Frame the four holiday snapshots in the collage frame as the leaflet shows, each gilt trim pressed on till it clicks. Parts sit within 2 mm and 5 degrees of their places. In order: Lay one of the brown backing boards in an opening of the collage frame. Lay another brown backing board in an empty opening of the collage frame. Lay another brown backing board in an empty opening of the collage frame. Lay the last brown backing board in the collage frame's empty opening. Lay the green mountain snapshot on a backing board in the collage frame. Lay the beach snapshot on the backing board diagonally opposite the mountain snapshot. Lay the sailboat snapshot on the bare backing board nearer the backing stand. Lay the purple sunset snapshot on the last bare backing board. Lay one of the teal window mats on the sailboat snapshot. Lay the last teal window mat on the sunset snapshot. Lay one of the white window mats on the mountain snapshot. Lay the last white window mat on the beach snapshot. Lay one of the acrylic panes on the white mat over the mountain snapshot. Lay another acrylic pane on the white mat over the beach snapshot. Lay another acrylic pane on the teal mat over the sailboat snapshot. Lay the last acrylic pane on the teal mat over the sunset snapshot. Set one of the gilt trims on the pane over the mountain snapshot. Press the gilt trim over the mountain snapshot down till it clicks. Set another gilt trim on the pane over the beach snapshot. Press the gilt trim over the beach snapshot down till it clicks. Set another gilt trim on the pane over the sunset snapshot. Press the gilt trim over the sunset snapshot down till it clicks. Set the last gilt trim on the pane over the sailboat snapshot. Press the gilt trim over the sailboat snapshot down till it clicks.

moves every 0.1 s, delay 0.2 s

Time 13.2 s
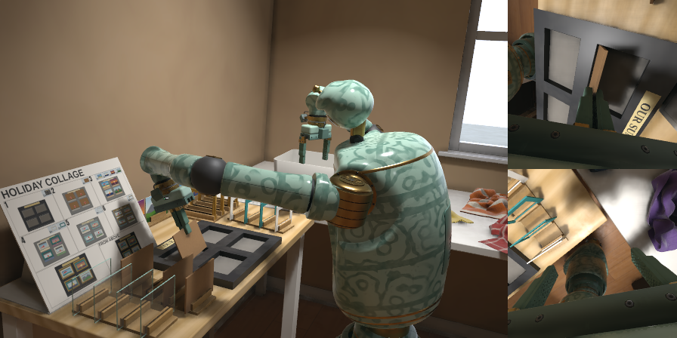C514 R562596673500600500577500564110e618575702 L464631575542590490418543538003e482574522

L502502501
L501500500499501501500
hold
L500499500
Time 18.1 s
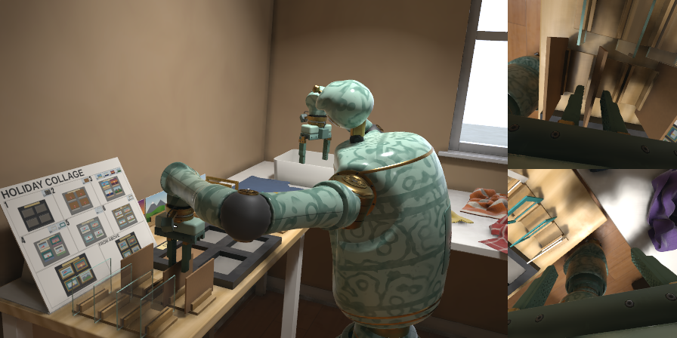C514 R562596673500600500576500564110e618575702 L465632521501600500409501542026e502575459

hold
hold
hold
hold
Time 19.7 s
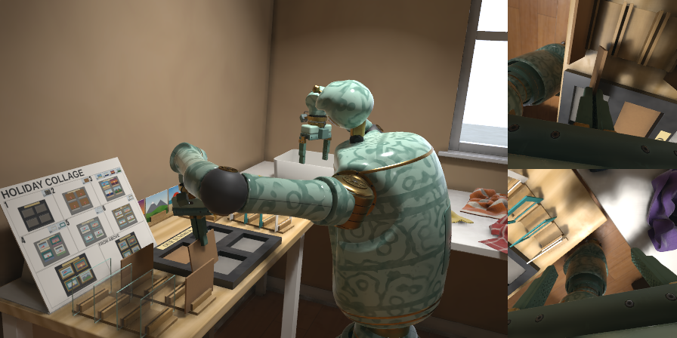C514 R562596673500600500576500564110e618575702 L479624543523597494411523540003e492568476

L525505539498499488500
L519504530499499491500
L511502517500499495500
L504501506
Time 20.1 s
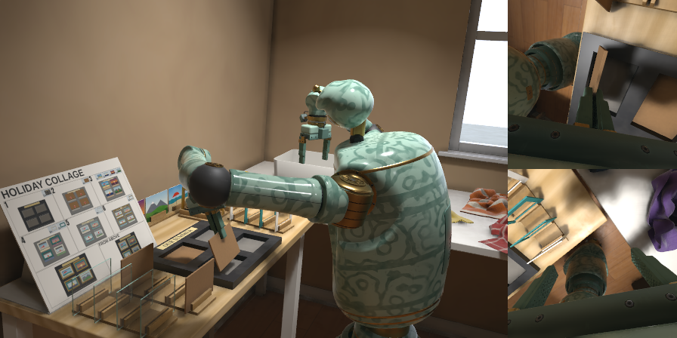C514 R562596673500600500577500564110e618575702 L490626560540591490417540538003e484571493

hold
hold
L501502499499500500500
L501505498
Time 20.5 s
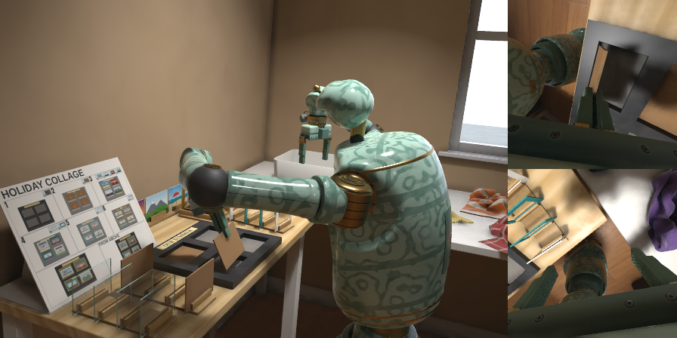C514 R562596673500600500576500564110e618575702 L492627563543590491418543537003e483573497

L501507498
L501507497
L501505497500501500500
L501504497499501500500
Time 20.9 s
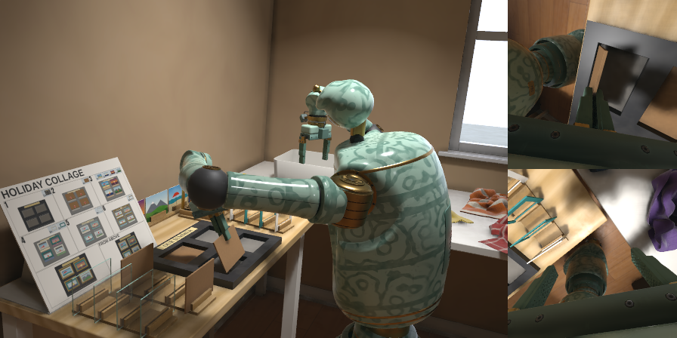C514 R562596673500600500577500564110e618575702 L492629562543590490418543537003e483574497

L503506499497502501500
L504509501495502502500
L504508501495502503500
L503505501496502502523
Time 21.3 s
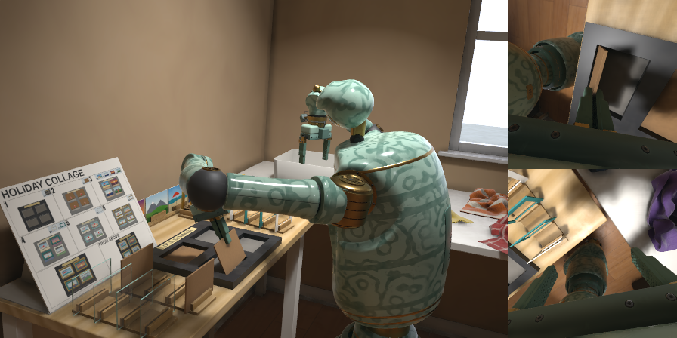C514 R562596673500600500577500564110e618575702 L493631562542590487418544538003e483574498

L503502501
hold
hold
L499500500500500501500
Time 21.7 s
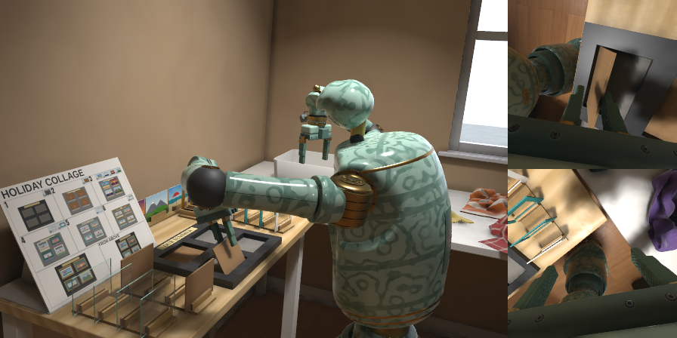C514 R562596673500600500576500564110e618575702 L494634563540590482418544537026e482574501

L494503502501500503500
L489506505503500505500
L485509507503500505500
L484510507503500505500
L487512506502500505500
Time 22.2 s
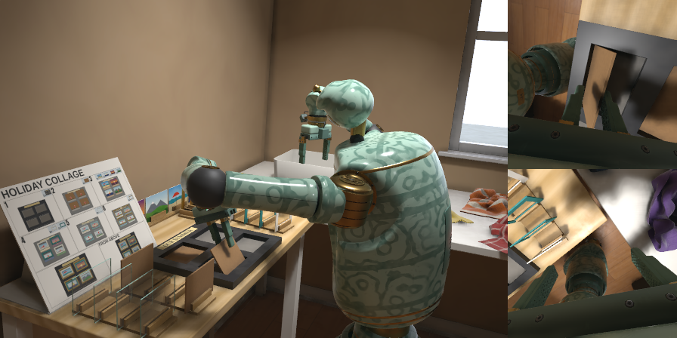C514 R562596673500600500576500564110e618575702 L491635564536592484417540538026e482575502

L492513504503500506500
L496514502503500506500
L496512501503500506500
L491507504502500506500
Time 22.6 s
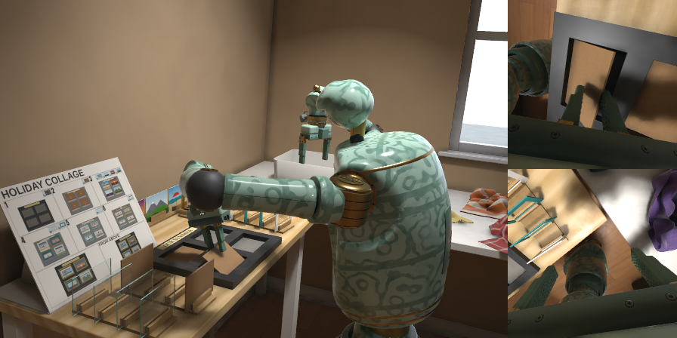C514 R562596673500600500577500564110e618575702 L486640566530595487414532539026e482577503

L487502506502500506500
L490499505502500504500
hold
hold
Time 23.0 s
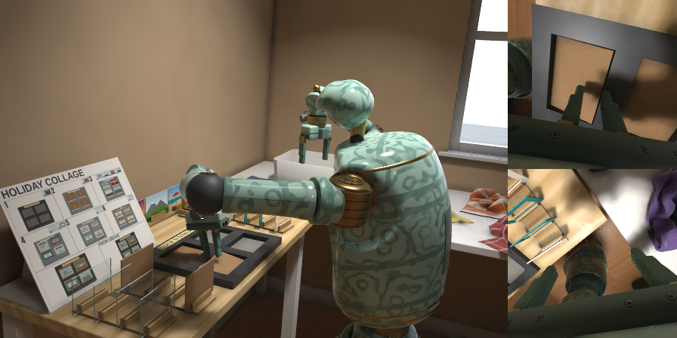C514 R562596673500600500577500564110e618575702 L482644568521597490412524540026e481578503

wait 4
L501499499
hold
hold
hold
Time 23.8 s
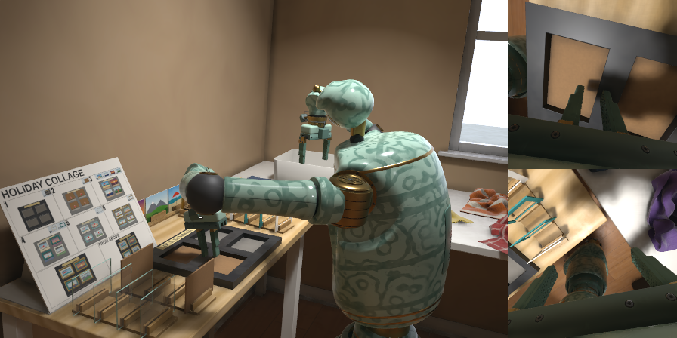C514 R562596673500600500577500564110e618575702 L481643568520598491411522540026e482578503

L500485494500500501500
L500471485501500502500
L499469470502500503500
L499477456502500504500
L498482449502500505500
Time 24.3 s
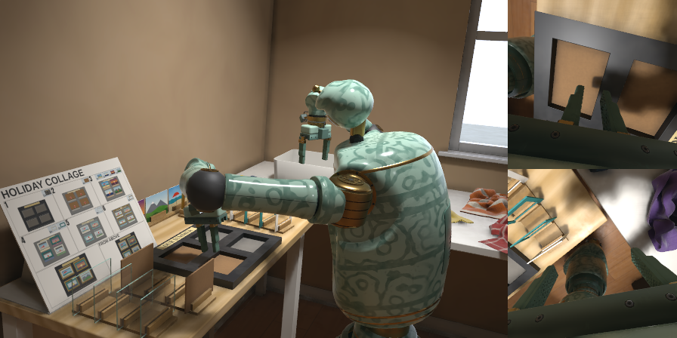C514 R562596673500600500576500564110e618575702 L481638566519598492411520540026e482575499

L499483447502501506500
L499483446502501506500
L499483446501500505500
L498484446501500505500
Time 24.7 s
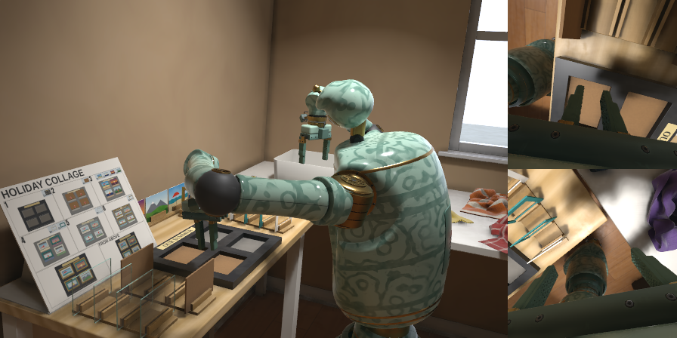C514 R562596673500600500577500564110e618575702 L481629546511599496410512541026e490570478

L498485448501500505500
L499487455501500504500
L499489465501500503500
L499494480500501502500
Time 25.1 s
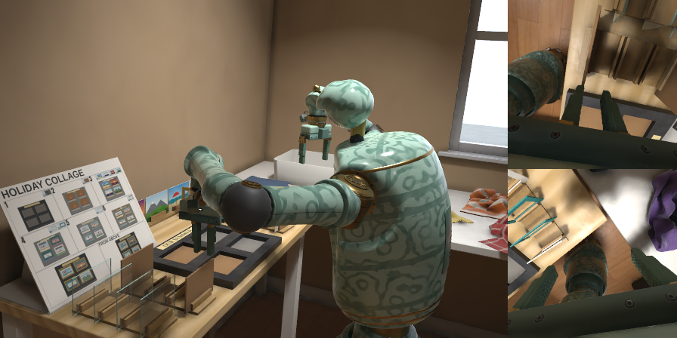C514 R562596673500600500577500564110e618575702 L480623524503600499409503542026e505571458

hold
L500500499
hold
L500501499
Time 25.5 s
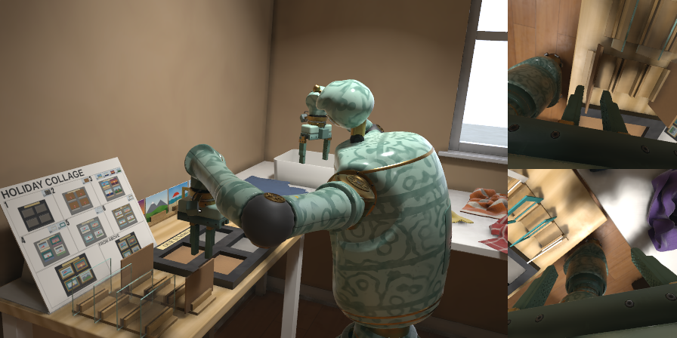C514 R562596673500600500577500564110e618575702 L479620515500600500410500543026e512573451

L500507499
L500515500
L500520500500499500500
L500521499
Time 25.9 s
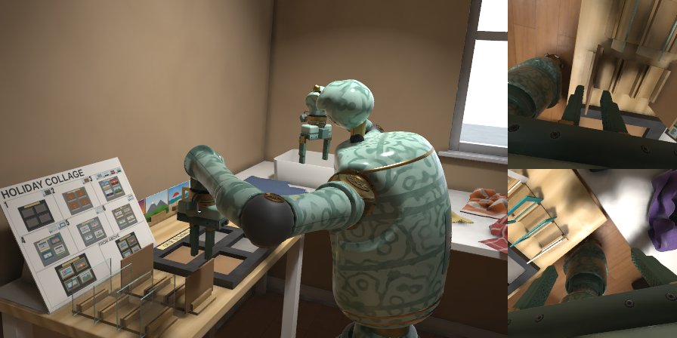C514 R562596673500600500576500564110e618575702 L479621515500600500410500543026e512573451

L501520499
L501517500
L500510500
hold
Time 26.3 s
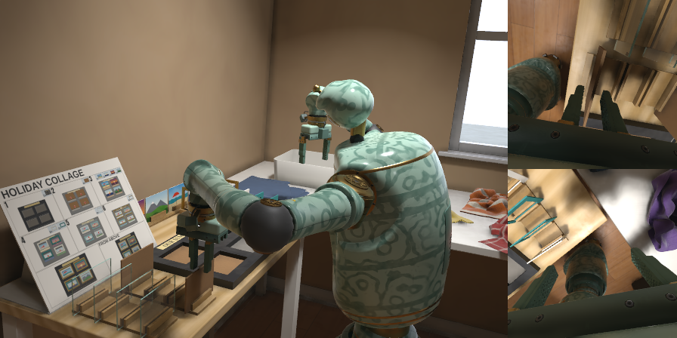C514 R562596673500600500576500564110e618575702 L479630515500600500409501542026e512576450

hold
L501499500500500500474
hold
L500500500
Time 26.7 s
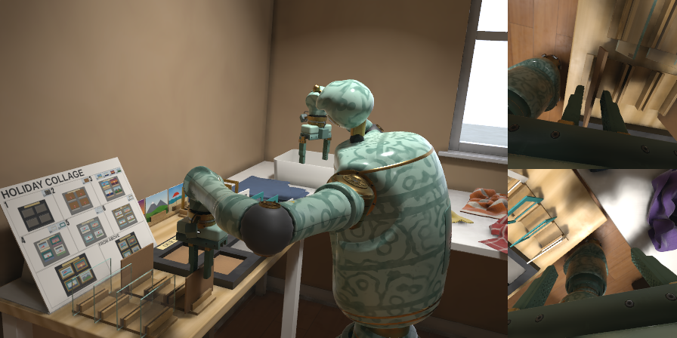C514 R562596673500600500577500564110e618575702 L479632515500600500409500542026e512577450

hold
L500497500
L500484500
L501472503e498490502
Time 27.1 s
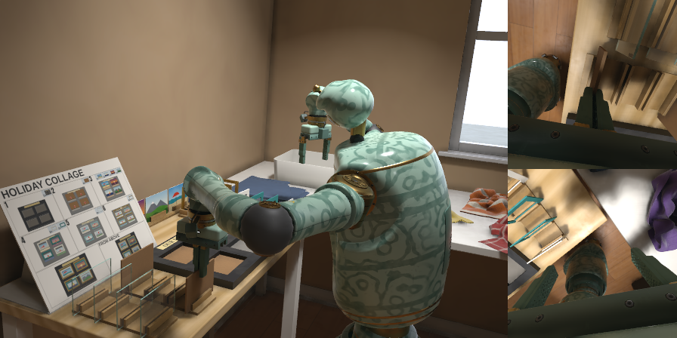C514 R562596673500600500577500564110e618575702 L479632515500600500409500542003e512577450

L507473518500500497500e487484512
L513482535499500495500e475482524
L516493548498499493500e466483535
L518500554499499492500
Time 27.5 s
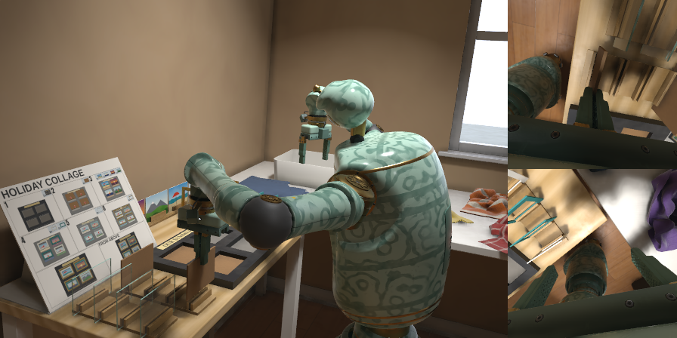C514 R562596673500600500576500564110e618575702 L480624517502600500409501542003e510573452

L520503556499500491500
L521504557499500491500
L520504557499499492500
L520504557499499492500
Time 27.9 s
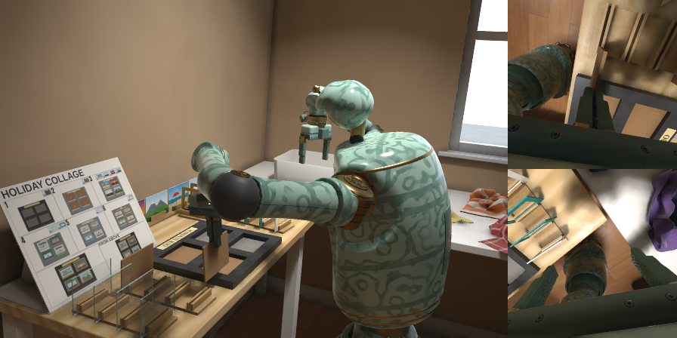C514 R562596673500600500576500564110e618575702 L487623538512599496410513541003e495568470

L520504556499499492500
L521504556499499492500
L520504556499500492500
L520504557499500492500
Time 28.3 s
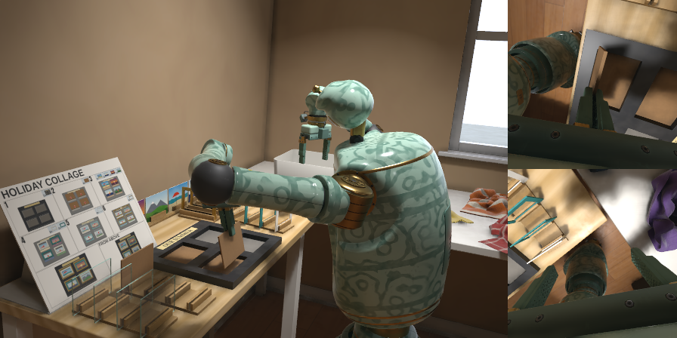C514 R562596673500600500576500564110e618575702 L495624562524597493412525540003e484569493

L520504557499499492500
L520503555499499492500
L517502547500499493500
L513503537500499494500
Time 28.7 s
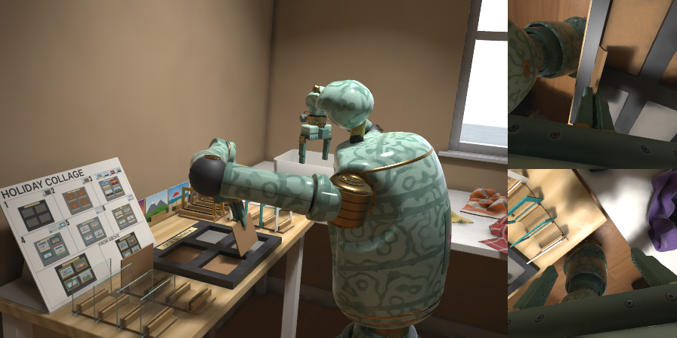C514 R562596673500600500576500564110e618575702 L504626585535593490415536538003e481572518

L507502521
hold
hold
hold
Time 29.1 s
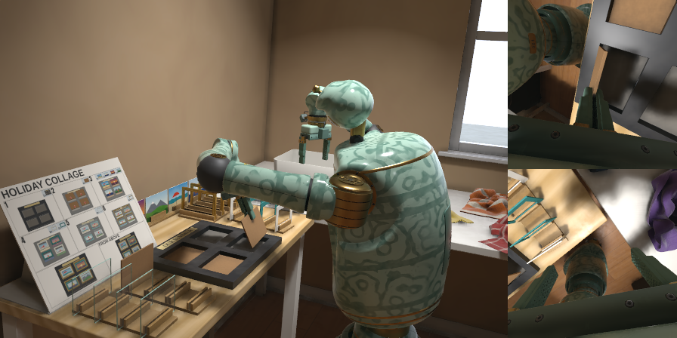C514 R562596673500600500576500564110e618575702 L509626600543590489418544537003e484575534

L499502499
L499503498500501500500
L499504498
L500504499
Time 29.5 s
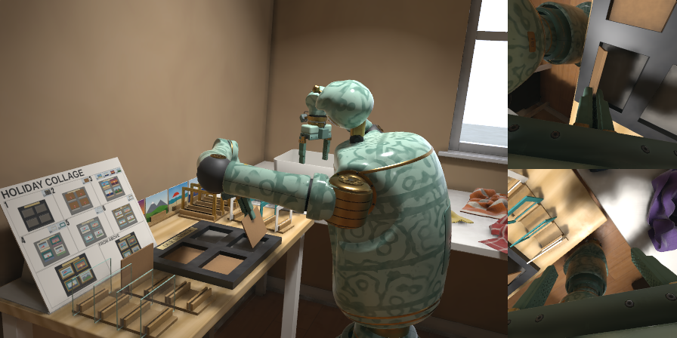C514 R562596673500600500577500564110e618575702 L509627600543590490418543537003e484576534

L500505498501499499500
L501506497
L501505497500500500500
L501504498499501501500
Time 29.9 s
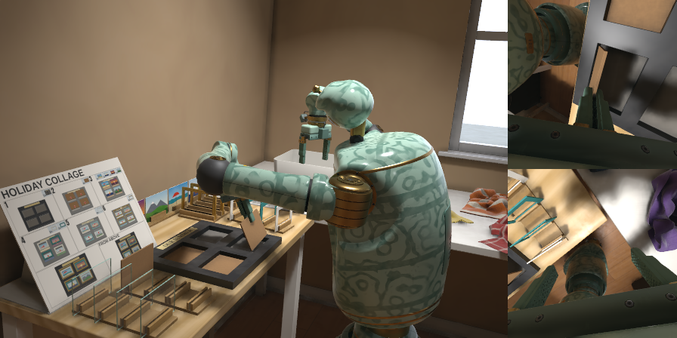C514 R562596673500600500577500564110e618575702 L509629600543590490418543538003e484577533

L503506499497502502500
L504509500495502502500
L504508501495502502500
L503505501496502502523
